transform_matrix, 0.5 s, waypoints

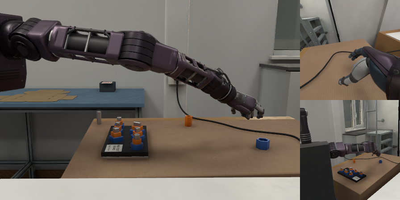R 438 -720 111, 70 -3 -72, -5 -100 0, 67, tips 13 -1 104, 20 79 105, 5 79 105, -8 34 55, -18 33 50. Base. Camera -503 -774 321, 90 39 -19, 40 -92 1
matrix: 0.714 -0.053 0.698 0.438 -0.041 -0.999 -0.035 -0.720 0.699 -0.004 -0.715 0.111; gripper: 0.067; thumb: 0.013 -0.001 0.104; index: 0.020 0.079 0.105; middle: 0.005 0.079 0.105; ring: -0.008 0.034 0.055; little: -0.018 0.033 0.050
base: 0.000 0.000 0.000

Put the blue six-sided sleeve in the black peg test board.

matrix: 0.610 -0.320 0.725 0.416 -0.205 -0.947 -0.246 -0.781 0.765 0.002 -0.644 0.104; gripper: 0.068; index: 0.019 0.079 0.106; middle: 0.005 0.080 0.105
